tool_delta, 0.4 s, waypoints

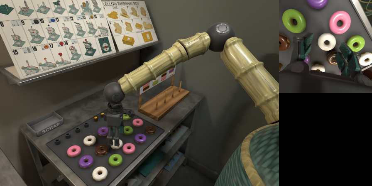R -87 585 618, 0 100 -1, -15 -1 -99, 74. Base. Camera 647, 2 49 87, 100 -4 0

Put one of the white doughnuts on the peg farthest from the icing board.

R502503500500500492500 B500500500
